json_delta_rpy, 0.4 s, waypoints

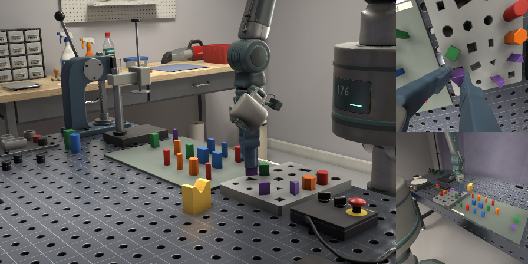R 552 102 69, 1 3 -100, 30 95 3, 24. Base. Camera 1148 1090 425, -41 -88 -24, -90 43 -4

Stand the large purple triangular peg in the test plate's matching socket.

{"arm": {"position": {"x": 0.0, "y": -0.9, "z": -5.0}, "rotation": {"roll": -0.2, "pitch": -0.1, "yaw": 0.2}, "grip": 0.00}, "base": {"forward": -0.1, "left": 0.0, "turn_left": 0.0}}
